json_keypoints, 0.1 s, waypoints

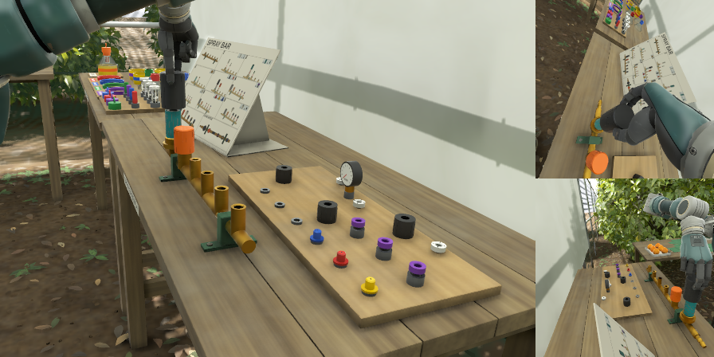R 431 179 220, 0 -1 -100, 43 90 -1, 45, tips 15 15 124, 24 75 126, 6 75 125, -10 43 56, -22 42 51. Base. Camera 95 -815 369, 48 81 -34, 87 -49 4
{"arm": {"points": [431.4, 180.8, 340.3, 416.9, 149.9, 220.7, 444.8, 208.9, 219.9], "thumb": [14.7, 14.9, 124.4], "index": [23.5, 75.0, 125.5], "middle": [6.3, 75.3, 125.3], "ring": [-10.1, 42.6, 56.0], "little": [-21.8, 41.8, 50.7]}, "base": [0.0, 0.0, 0.000]}

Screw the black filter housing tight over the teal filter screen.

{"arm": {"points": [431.0, 180.8, 338.3, 419.6, 156.2, 218.6, 442.1, 202.5, 218.0], "thumb": [16.2, 29.9, 122.3], "index": [22.7, 67.9, 124.5], "middle": [6.3, 68.1, 123.5], "ring": [-9.7, 41.4, 57.0], "little": [-21.4, 41.8, 50.7]}}
